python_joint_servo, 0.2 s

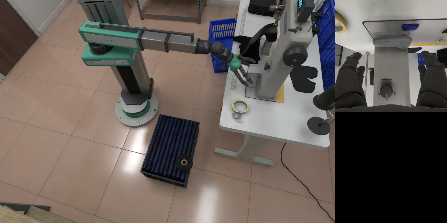R joints -78 134 140 1 -35 -92, 247 935 878, 16 80 -57, -98 19 -1, 126, tips 18 -75 146, 18 75 146, -18 74 147, -18 -74 146. Torso joints 689. Camera 995 647 1745, -48 -15 -86, -10 99 -12
arm.servo_j([-1.361, 0.134, 0.140, 0.019, -0.611, -1.606])
arm.gripper.move(0.126)
arm.move_thumb(0.018, -0.075, 0.146)
arm.move_index(0.018, 0.075, 0.146)
arm.move_middle(-0.018, 0.074, 0.147)
arm.move_ring(-0.018, -0.074, 0.146)
torso.move(0.689)

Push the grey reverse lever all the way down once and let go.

arm.servo_j([-1.354, 0.117, 0.122, 0.025, -0.562, -1.613])
arm.move_ring(-0.018, -0.074, 0.147)
